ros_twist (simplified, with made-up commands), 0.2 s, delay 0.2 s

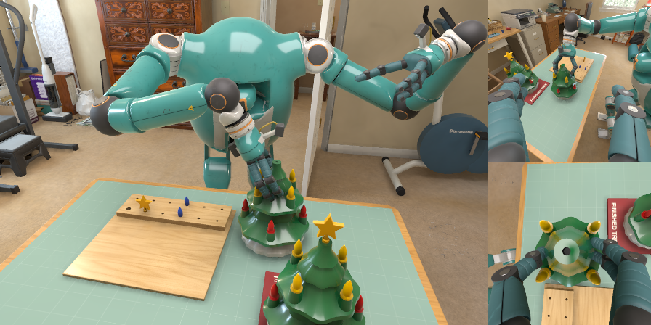R 513 42 159, 8 49 -87, 98 -17 -1, 64, tips 0 -42 145, 12 38 146, -12 39 146. L 428 290 365, 19 -89 -41, -98 -19 -4, 126, tips 0 75 145, 12 -74 147, -12 -74 147. Base. Camera 1129 -82 553, -87 8 -48, 8 100 1

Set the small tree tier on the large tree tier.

right_twist: {linear: {x: 0.000, y: 0.000, z: 0.000}, angular: {x: 0.00, y: 0.00, z: 0.00}}
right_gripper: {position: 0.049}
right_thumb: {thumb_x: 0.000, thumb_y: 0.000, thumb_z: 0.000}
right_index: {index_x: 0.000, index_y: 0.000, index_z: 0.000}
right_middle: {middle_x: 0.000, middle_y: 0.000, middle_z: 0.000}
left_twist: {linear: {x: 0.000, y: 0.000, z: 0.000}, angular: {x: 0.00, y: 0.00, z: 0.00}}
left_gripper: {position: 0.126}
left_thumb: {thumb_x: 0.000, thumb_y: 0.000, thumb_z: 0.000}
left_index: {index_x: 0.000, index_y: 0.000, index_z: 0.000}
left_middle: {middle_x: 0.000, middle_y: 0.000, middle_z: 0.000}
cmd_vel: {linear: {x: 0.000, y: 0.000}, angular: {z: 0.00}}
